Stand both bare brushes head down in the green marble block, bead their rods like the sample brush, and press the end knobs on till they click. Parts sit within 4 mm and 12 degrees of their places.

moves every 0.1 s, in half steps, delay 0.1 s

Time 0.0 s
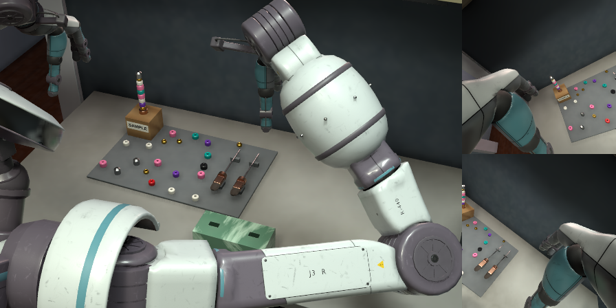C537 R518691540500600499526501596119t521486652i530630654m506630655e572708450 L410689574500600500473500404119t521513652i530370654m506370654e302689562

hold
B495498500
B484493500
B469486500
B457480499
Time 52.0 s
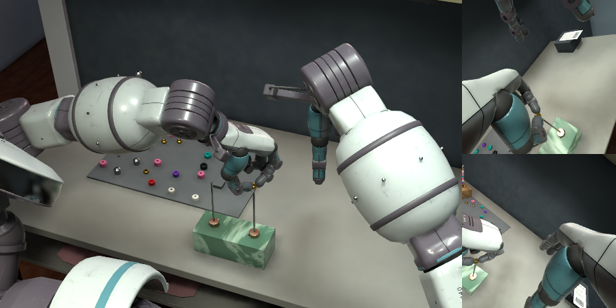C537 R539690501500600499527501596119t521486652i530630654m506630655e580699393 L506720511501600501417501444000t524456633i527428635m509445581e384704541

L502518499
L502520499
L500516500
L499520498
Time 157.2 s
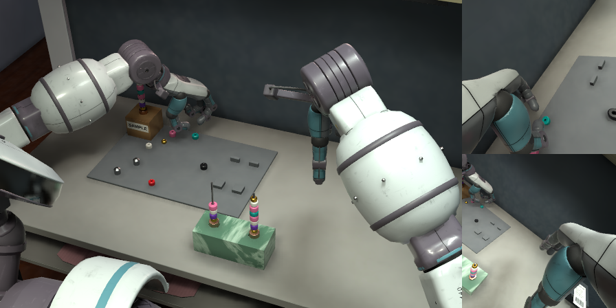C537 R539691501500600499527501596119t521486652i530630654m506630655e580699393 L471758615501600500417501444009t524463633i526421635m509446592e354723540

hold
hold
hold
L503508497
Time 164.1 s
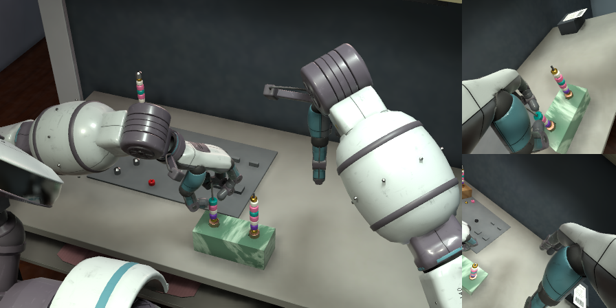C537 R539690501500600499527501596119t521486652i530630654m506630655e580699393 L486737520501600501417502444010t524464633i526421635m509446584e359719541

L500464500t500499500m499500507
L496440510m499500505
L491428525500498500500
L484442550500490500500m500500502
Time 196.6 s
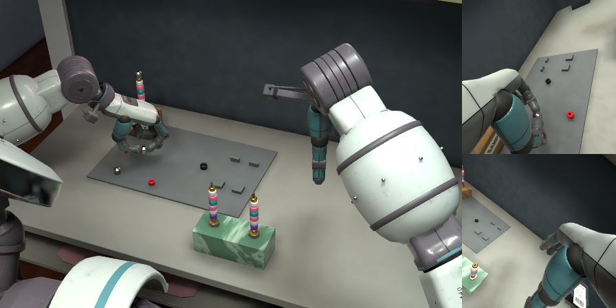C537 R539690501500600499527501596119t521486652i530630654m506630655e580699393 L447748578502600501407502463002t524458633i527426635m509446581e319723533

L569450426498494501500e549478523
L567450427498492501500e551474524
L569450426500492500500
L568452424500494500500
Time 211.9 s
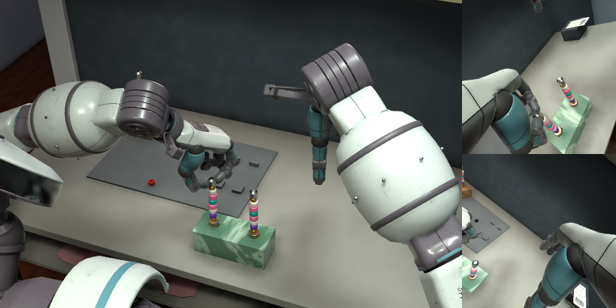C537 R539690501500600499527501596119t521486652i530630654m506630655e580699393 L486724520501600501418501443002t524458633i527427635m509444579e362712543

hold
L500504500
L500508500t501497499i500503499
L500508500t500499500i500501500
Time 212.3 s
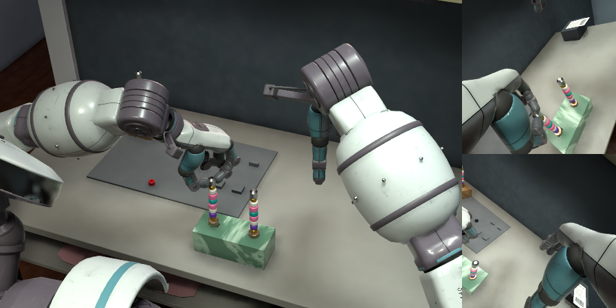C537 R539690501500600499527501596119t521486652i530630654m506630655e580699393 L486725520501600501418501443002t524458633i527427635m509444579e362712542

Lt500501500i500499500
hold
Lt500501500
Lt500501500i500499500
Lt500503500i500497500
Lt500504500i500496500
Lt500502500m500501502
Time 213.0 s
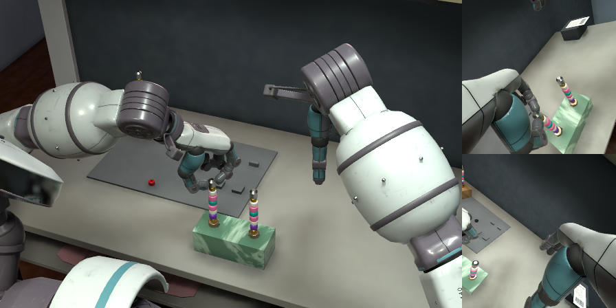C537 R539690501500600499527501596119t521486652i530630654m506630655e580699393 L486725520501600501418501443007t524461633i527423635m509444579e362713542

Lm500501506
Li499499500m500500507
Lm500500507
Lm500500507
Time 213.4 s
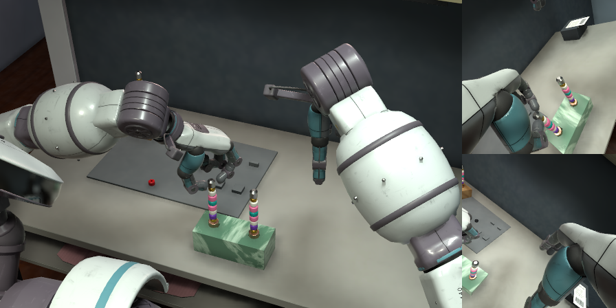C537 R539690501500600499527501596119t521486652i530630654m506630655e580699393 L486725520501600501418501443010t523463633i526421635m509445585e362713542

Lm500501506
Lt501500500
L500498500t501502500i500498500
L499482498t500505500i499495500
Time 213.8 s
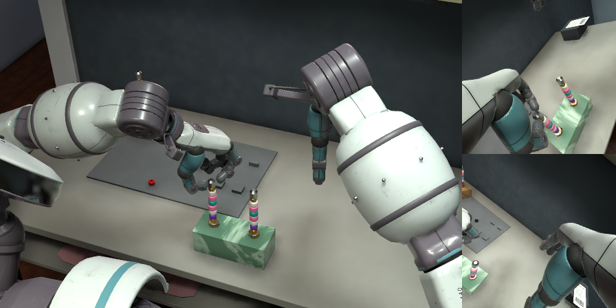C537 R539690501500600499527501596119t521486652i530630654m506630655e580699393 L486725520501600501418501443009t524463633i526421635m509446592e362713542

L496464495t500509501i499492500m500500501e502472506
L483450485t500508502i499493500
L466448475t500505500
L446458459
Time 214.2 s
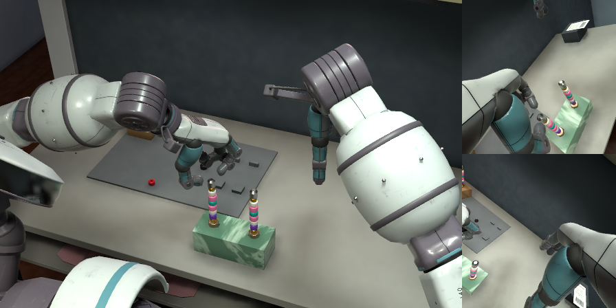C537 R539691501500600499527501596119t521486652i530630654m506630655e580699393 L484718518501600501418501443022t524471635i525412635m509446593e361707543

L431472448
L427480444
L433484448e461486501
L448488459
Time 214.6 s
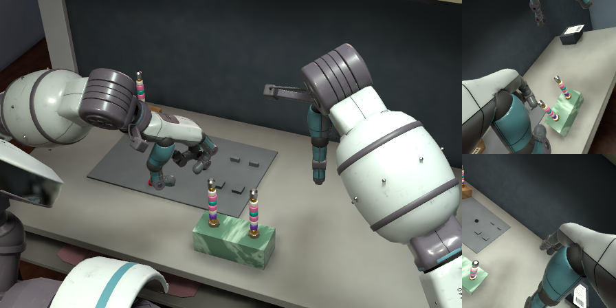C537 R539690501500600499527501596119t521486652i530630654m506630655e580699393 L470712508502600501418502443023t524472633i525412635m509446593e353705544

L464492471
L481496486
hold
hold
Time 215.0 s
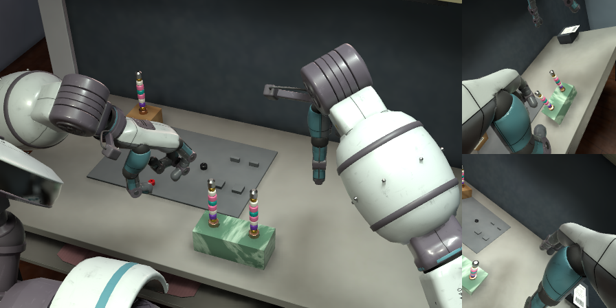C537 R539690501500600499527501596119t521486652i530630654m506630655e580699393 L463710503501600501418502443023t524472633i525412635m509446593e350703544

hold
hold
hold
hold
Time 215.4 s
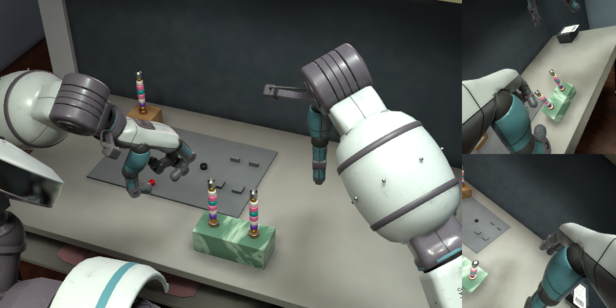C537 R539690501500600499527501596119t521486652i530630654m506630655e580699393 L463710503501600501418501443023t524472633i525412635m509446593e351703544

hold
hold
hold
hold
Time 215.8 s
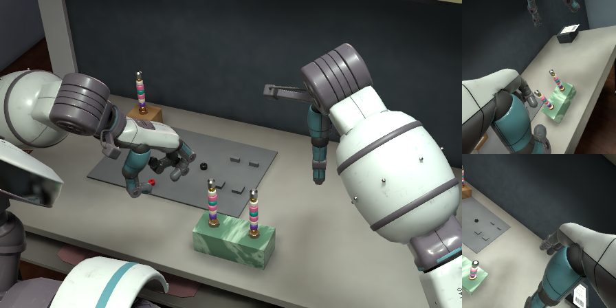C537 R539690501500600499527501596119t521486652i530630654m506630655e580699393 L463710503501600501418501443023t524472633i525412635m509446593e351703544

hold
hold
hold
hold
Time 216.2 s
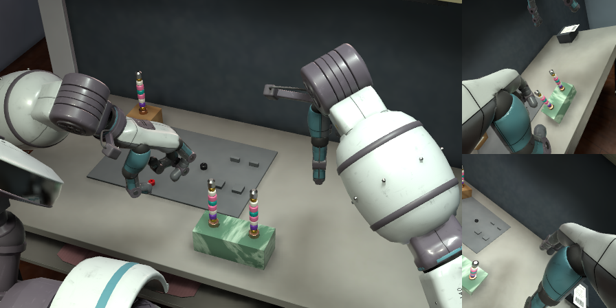C537 R539690501500600499527501596119t521486652i530630654m506630655e580699393 L463710503501600501418501443023t524472633i525412635m509446593e351703544

done
